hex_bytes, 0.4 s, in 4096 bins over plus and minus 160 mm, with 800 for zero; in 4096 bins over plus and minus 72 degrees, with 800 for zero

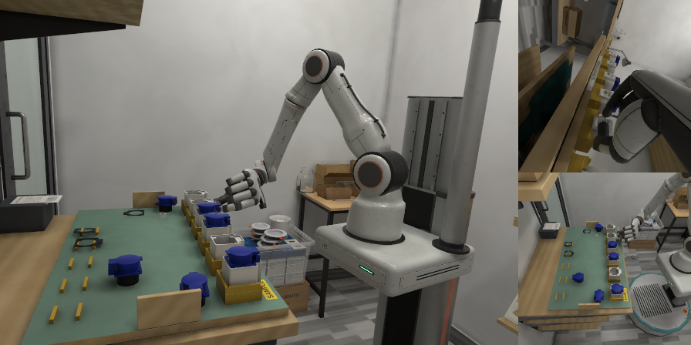R -112 320 1032, -84 29 -47, 44 -14 -88, 4, tips 24 48 155, 26 82 157, 9 64 89, -15 60 80, -31 60 72. Base. Camera 380, 1 19 98, 100 -5 0

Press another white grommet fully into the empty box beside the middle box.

7E57F482285F756813FFF80E8017FF8008008008008008008038117F6800800800800800800
